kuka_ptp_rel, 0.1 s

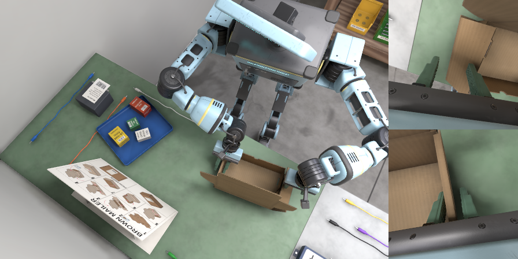R joints 125 16 -107 103 59 -79 90, 560 -42 26, 54 -8 -84, 2 -99 11, 25. L joints 118 42 -76 91 89 -103 50, 553 248 124, 1 1 -100, 2 -100 -1, 51. Torso joints 383. Base. Camera 908 50 1232, -36 -20 -91, -40 92 -5

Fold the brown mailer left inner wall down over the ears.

R: PTP_REL {A1 0.05, A2 -0.01, A3 0.03, A4 -0.02, A5 0.05, A6 -0.02, A7 -0.04}
L: PTP_REL {A1 -0.07, A2 -0.79, A3 0.05, A4 0.07, A5 -0.09, A6 0.01, A7 0.83}
L: GRIP(70.4)
